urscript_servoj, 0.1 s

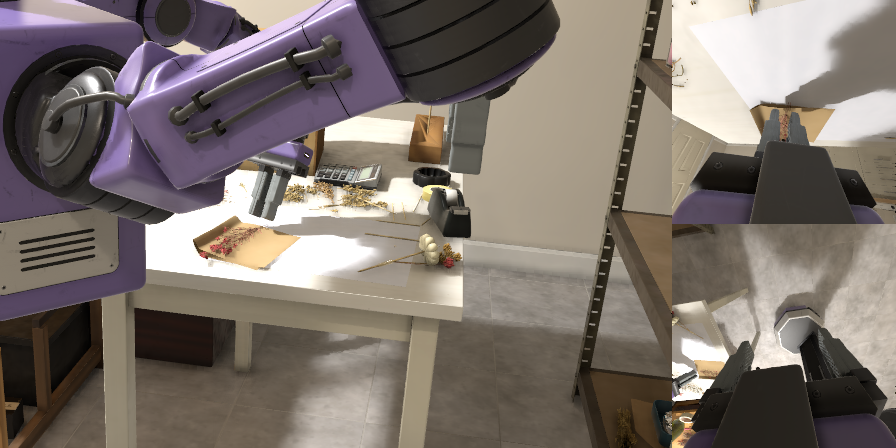R joints 154 61 48 116 83 116 -130, 410 -270 320, 0 0 -100, -68 -73 0, 94. L joints 100 7 -6 42 43 -103 42, 562 303 34, -43 -18 -89, 39 -92 0, 15. Torso joints 687. Camera -194 -836 544, 58 73 -36, 79 -60 7
servoj([2.6931, 1.0593, 0.8394, 2.0217, 1.4543, 2.0170, -2.2764]) # right
rq_move(0) # right
servoj([1.7436, 0.1236, -0.1098, 0.7377, 0.7512, -1.7908, 0.7322]) # left
rq_move(214) # left
set_torso([0.687])

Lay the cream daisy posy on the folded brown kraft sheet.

servoj([2.6934, 1.0603, 0.8387, 2.0217, 1.4537, 2.0170, -2.2772]) # right
servoj([1.7695, 0.1138, -0.0838, 0.6543, 0.7720, -1.8826, 0.7783]) # left
